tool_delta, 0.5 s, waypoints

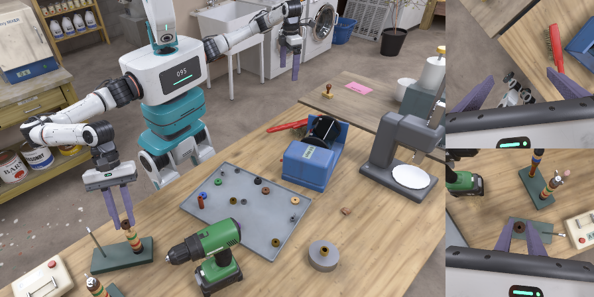R -333 665 508, 10 91 -41, -97 1 -22, 28. L 239 602 1230, 0 100 0, 20 0 -98, 128. Base. Camera 832, -6 64 77, 100 9 0

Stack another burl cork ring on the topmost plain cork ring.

R489500525500500500512 B500500500
